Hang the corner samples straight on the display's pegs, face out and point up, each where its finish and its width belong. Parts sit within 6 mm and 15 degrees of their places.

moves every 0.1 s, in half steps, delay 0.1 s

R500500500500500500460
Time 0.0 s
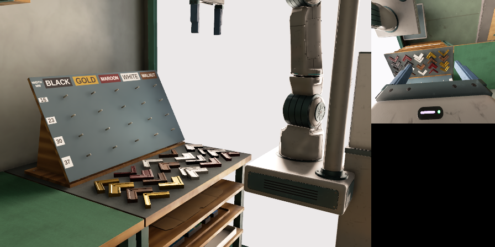C511 R517486507500600501445501417110e593450543

R498504505500500500460
R498510513500498500460
R491530534500492500462
R484556560500486500500
R478578586500484500500
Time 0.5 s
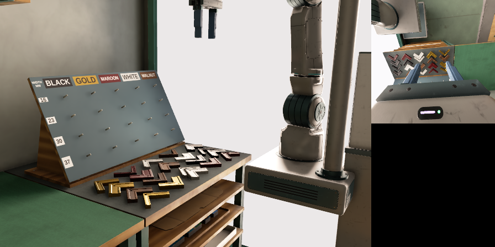C511 R516491511500600501448501415050e594450544

R474592600500480500500
R470598606500478500500
R470600609500478500500
R471598608501478502500
R471598608501478502500
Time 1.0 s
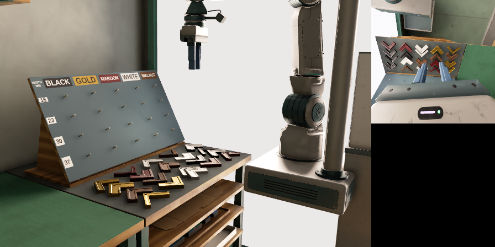C511 R508515538501600500464500407032e595450547

R471598608501478502500
R470600606500478500500
R471600608501478502500
R471598608503476501500
R471598608503476501500e404526490
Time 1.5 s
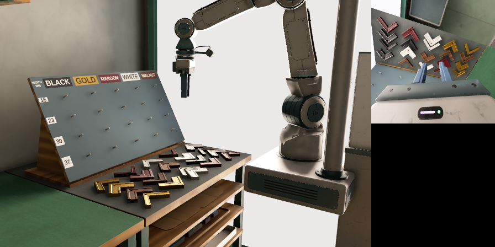C511 R501541565500600500483500401032e583452545

R469600607500478500500
R469600607501478502500
R470600609501478502500
R471602608501476502500
R470604606500476500500
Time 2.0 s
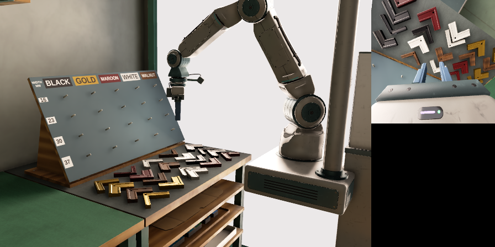C511 R494567593500600500503500400032e557461548

R470604602500478500500
R474600591501482502500
R479580568501486502500e448558550
R487554539501490502500
R491530516
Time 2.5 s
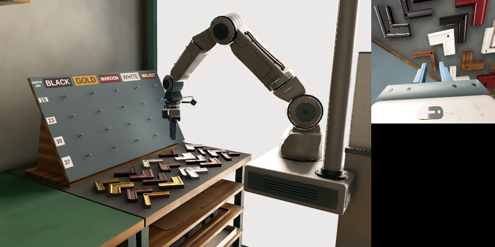C511 R488591616501600500520500402032e536478564

R496516505
hold
hold
R499500498
hold
hold
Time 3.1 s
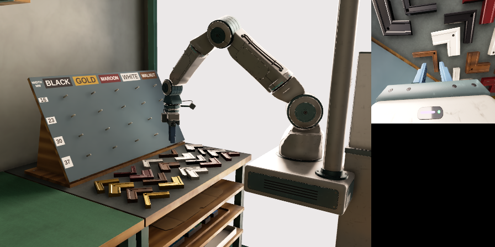C511 R487594617500600500521500402032e534481566

hold
R498504496
R494510494
R492520493500498500500
R489530492
R492538493500498500500
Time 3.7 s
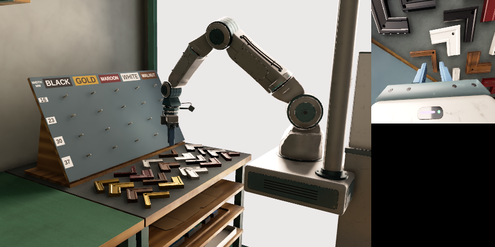C511 R486597615500600500522500402032e533482566

R495544496
R497546499
R500544500
R500532500
R502518499
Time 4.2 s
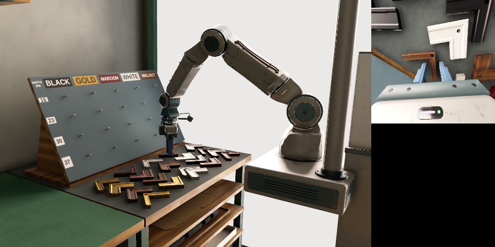C511 R485608615500600500522500402032e529488569

R500506500
hold
hold
R500500500500500500468
hold
hold
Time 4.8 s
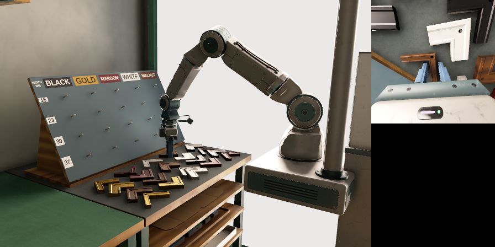C511 R485610615500600500522500402015e528490569

hold
R500494500
R500486500
R500474500
R500464500
R501452506502510504500
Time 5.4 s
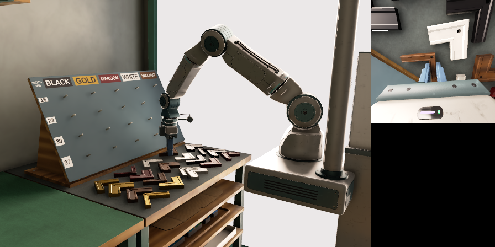C511 R485607615500600500522500402015e529488569

R501440515505528509500e523466479
R503432530506550515500e528462476
R502428542506570524500e532460479
R503430553505584531500
R504430554503590535500
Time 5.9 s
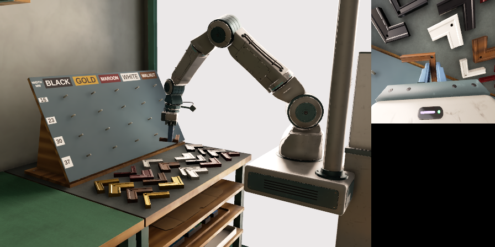C511 R485592620490599505489504401015e535479564

R502432555499590537500
R500434556495588541500
R501436558489586544500
R501434558486584546500
R500436559482582548500e532480505
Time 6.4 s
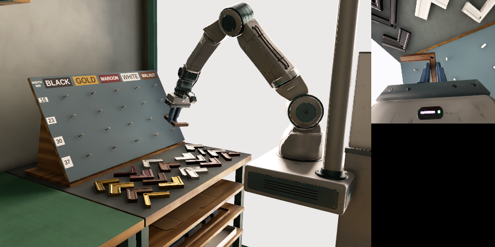C511 R485574634467592520422485439015e545470563

R499438557478580552500e530482509
R499440557474576554500
R498440560471574556500
R497442558466570559500
R495442559463566563500
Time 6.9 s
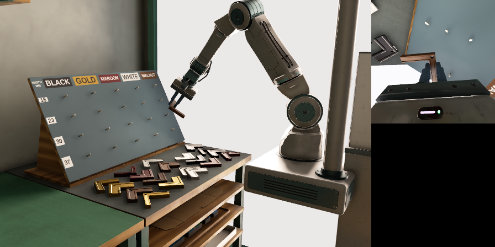C511 R485558649446578533420441508015e553466566

R496444561461564564500
R494446562457560564500
R491450559457552564500
R489456556461544559500e497510524
R488468545468534546500e490512519
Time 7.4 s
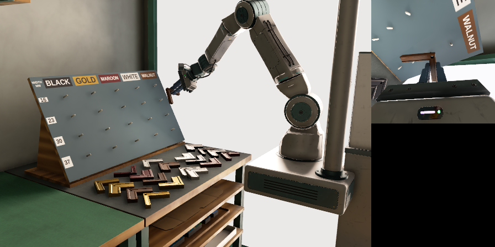C511 R483544665430557543481427565015e558465574

R486484530479520529500e490512515
R490496519491510514500
R492502511498502505500
R491504505
R494504501500500500500
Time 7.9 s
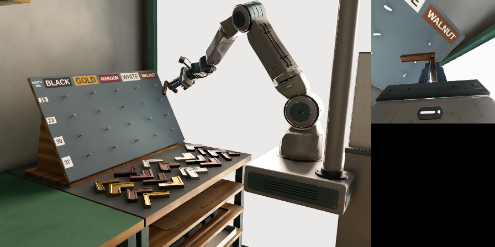C511 R480540673425547547510437577015e556467577

hold
R498500501
hold
R500500500
hold
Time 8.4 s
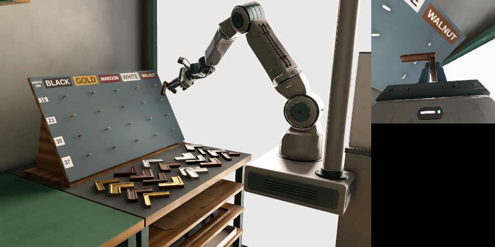C511 R479541673425547547510438577015e555468578

hold
hold
R497500499
R492498498
R486496494
R482496491
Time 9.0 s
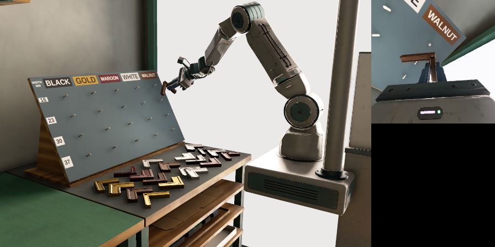C511 R479541673425547547510437577015e555468578

R478496493499500498500
R477498494
R475502500
R477506503
R481508508
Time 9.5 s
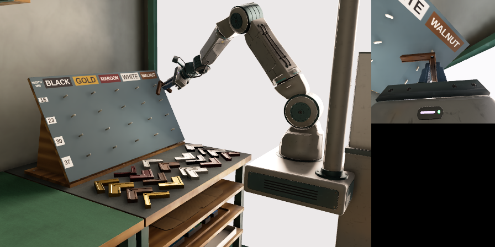C511 R473540671426548547509438578015e554469577

R486508508
R487508509
R485510510
R485512510
R484510508
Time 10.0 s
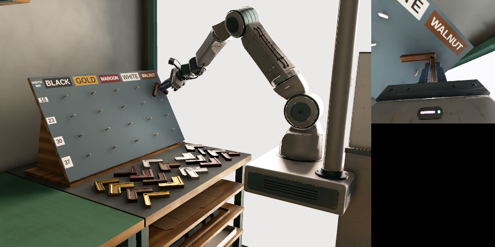C511 R469543673426548547509438578015e550472579

R489506506
R493504504
hold
hold
hold
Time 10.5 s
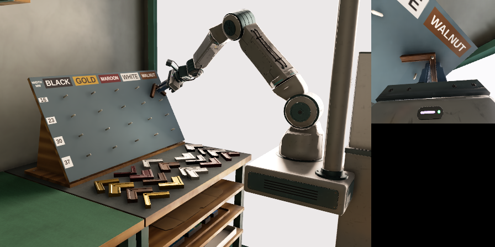C511 R466544675426548547509438578015e548474581

R500500500500500500533
hold
hold
hold
R502498499
R506496494
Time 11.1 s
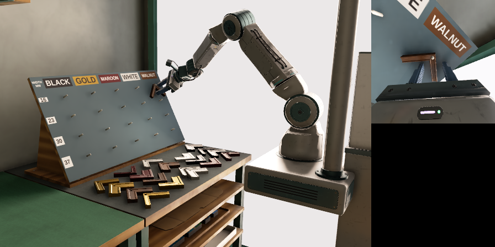C511 R466544675426548547509438578048e548474581

R515492490
R524486485
R531484477502498495500
R540500461506492481500
R547524443512482467500
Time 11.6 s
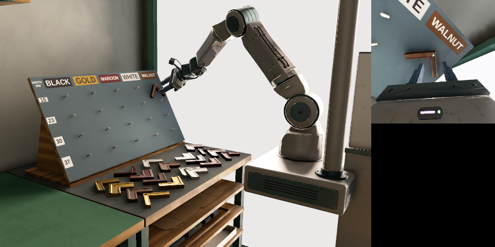C511 R471542672426548547508437577048e552470578

R550558424517468446500
R550584410522454430500e502486461
R549600401522444423500e481498456
R550606399518436423500e464508453
R553606399511430426500
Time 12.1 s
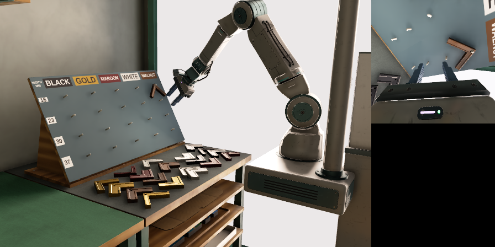C511 R483557652443574536454435560048e555465569

R555606398505426427500
R554608397498422433500
R552608398494422438500
R551604405487426446500
R545592418485434454500
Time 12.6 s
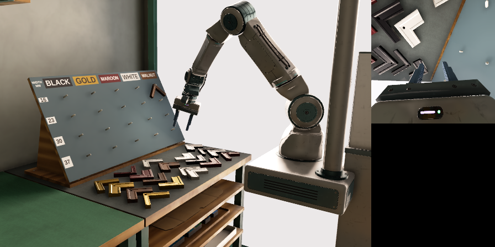C511 R497584626480597513402479506048e544471561

R530570446487454471500
R516546471492474484500
R508524489494490494500
R503510496
hold
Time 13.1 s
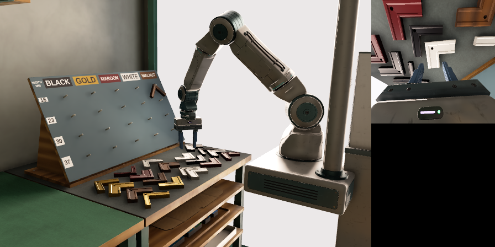C511 R504600613501600500404501471048e536478562

hold
hold
R498506501501500502504
R499514503
R501524502
R501528502e486516508
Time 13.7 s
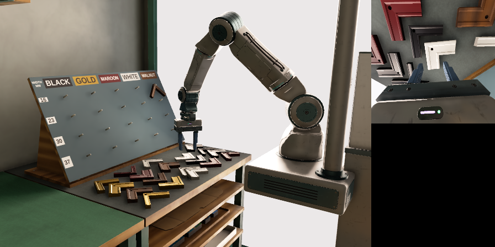C511 R504602613500600500404501471052e535479562

R501530502e486518508
R501530502e488518511
R500522500e491512509
R500512500e496506505
Re498502501
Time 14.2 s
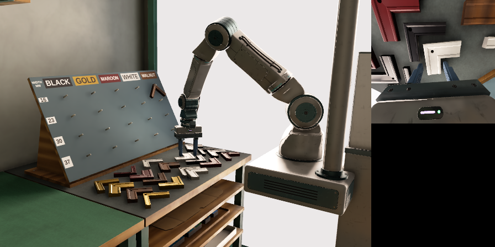C511 R504609614501600500404501471052e532483565

hold
hold
R500500500498500501460
R500500500498500501460
R500500500500500500460
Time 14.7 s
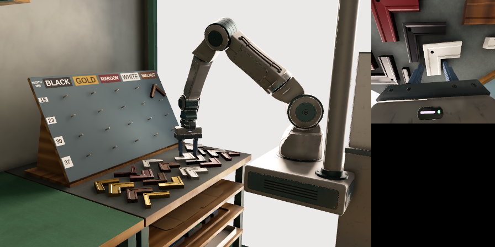C511 R504610613500600500404500471037e532483565

R500500500500500500490
R500496500500500500490
R500486500500500500490
R502474499
R502464499
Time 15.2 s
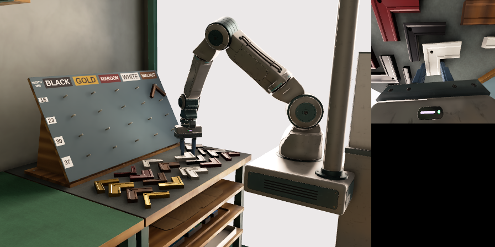C511 R504608613500600500404500471036e532483565

R499456498502490504500
R496450497506474508500
R493450495511452512500
R489456492517432516500
R487464493525418518500
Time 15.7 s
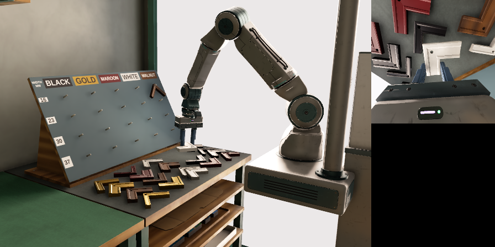C511 R503596613493600505414496448036e540474562

R485470492530412518500
R483474493534412513500
R481478494538414512500
R478480493543416509500
R478484496547416507500
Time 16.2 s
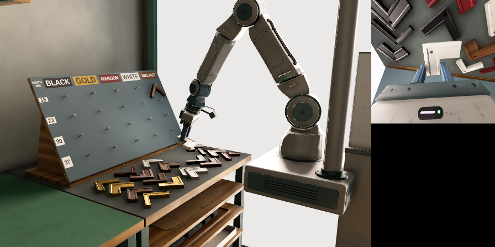C511 R499589611470593519475512404036e556464567

R475488495550418505500
R472494499554422503500
R470498500559424500500e483508502
R466504500562428497500e466516491
R466508504565432495500e450524483
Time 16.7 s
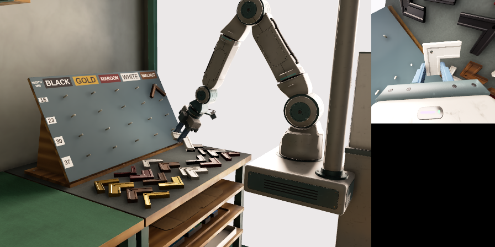C511 R492587610449579532540555427036e559463571

R463512504569434493500e438532476
R460514505575438492500e426542471
R459518508577442491500e419554466
R458522511576448489500e415562464
R458522511570456488500
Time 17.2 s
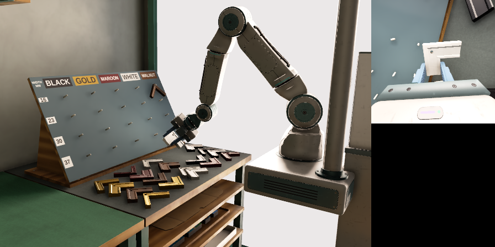C511 R482591612432559543566575503036e543472565

R463520511556468491500
R472516508536482495500
R482510509517492498500
R489506508
R492504506
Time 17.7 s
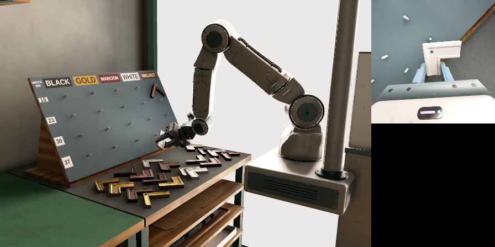C511 R474595614425547547566562542036e529485558

hold
R498502501
hold
hold
hold
R500496504
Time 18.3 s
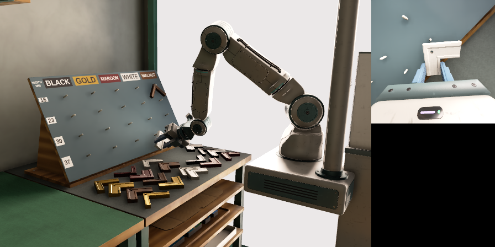C511 R473596614425547547566563542036e528486558

R499492512501500497500
R499490519500500496500
R496488522498498496500
R493490522498498496500
R491494518
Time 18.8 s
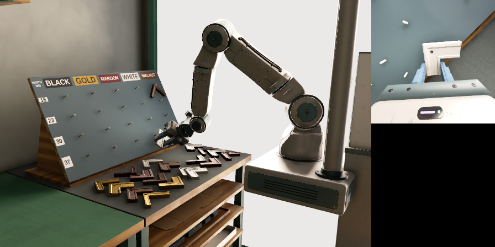C511 R472594618426549546567561542036e530485560

R489500513
R487506509
R484510508
R484510508
R485510510
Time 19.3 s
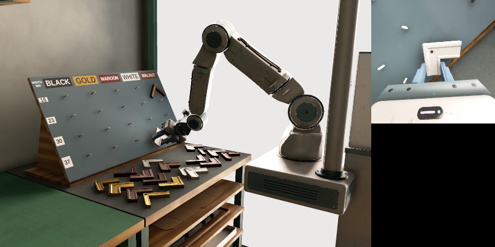C511 R469595621427550546568561542036e529486562

R487508509
R490506507
R495504503
R498502501
R498502501499500498500
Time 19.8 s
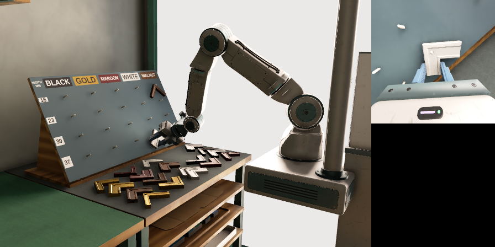C511 R466597623426550546567561542036e527488563

hold
hold
R498502501499500498510
R498502501499500498509
hold
hold
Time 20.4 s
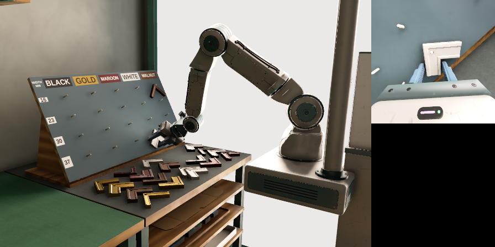C511 R466597623427550546568560542045e527488563

R502498499
R507494496
R514490492
R524484485
R532482474499500498500
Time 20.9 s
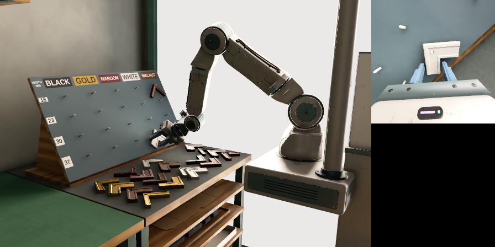C511 R468596622427551546568560542045e528487562

R544482452494500489500
R555488428488500477500
R565496397478498462500
R573506373471498450500
R577510359467498443500
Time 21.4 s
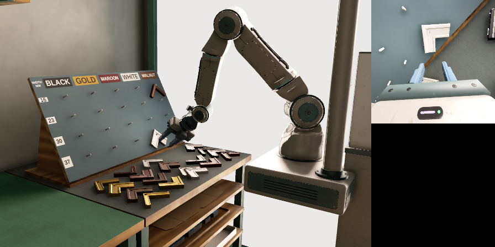C511 R482593604438568539579550536045e538475554

R578512352466498441500
R578514352465496442500
R579516354465496442500
R574518366466496445500e513492500
R562518383470498452500e495504498
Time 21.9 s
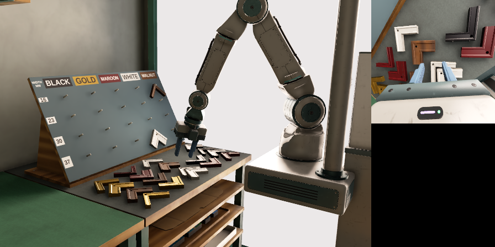C511 R502596568481597513594515529045e554463545

R542520417478498467500
R523518454487500480500
R510514481494500492500
R503508494
hold
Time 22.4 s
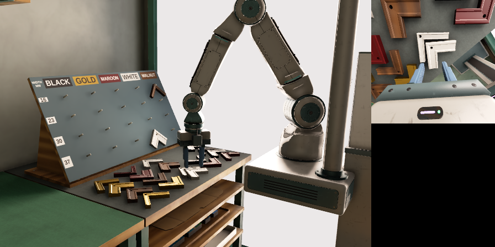C511 R510600553501600501596499530045e551465545

R500502500
R500502500
hold
hold
hold
R500502496500500500494
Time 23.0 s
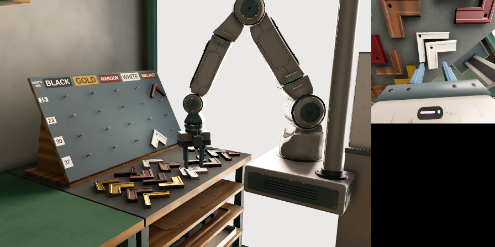C511 R510601553501600500595499530045e551465545

R502506490
R503512485
R505518484499502503500
R504524486
R504526491
